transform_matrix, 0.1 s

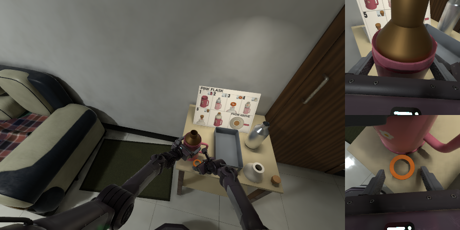R 517 -143 27, 41 29 -86, 59 -81 0, 72. L 600 -87 139, 70 -64 -31, -68 -73 0, 105. Base. Camera 137 3 905, 67 4 -74, 5 -100 0
right matrix: 0.699 0.588 0.407 0.517 0.510 -0.809 0.294 -0.143 0.502 0.002 -0.865 0.027; gripper: 0.072
left matrix: 0.229 -0.678 0.698 0.600 -0.212 -0.735 -0.645 -0.087 0.950 0.000 -0.312 0.139; gripper: 0.105
base: 0.000 0.000 0.000

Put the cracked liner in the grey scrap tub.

right matrix: 0.686 0.588 0.429 0.509 0.499 -0.809 0.311 -0.148 0.530 0.001 -0.848 0.059
left matrix: 0.226 -0.679 0.698 0.599 -0.208 -0.734 -0.646 -0.087 0.952 0.000 -0.307 0.140; gripper: 0.094
base: 0.000 0.000 -0.001
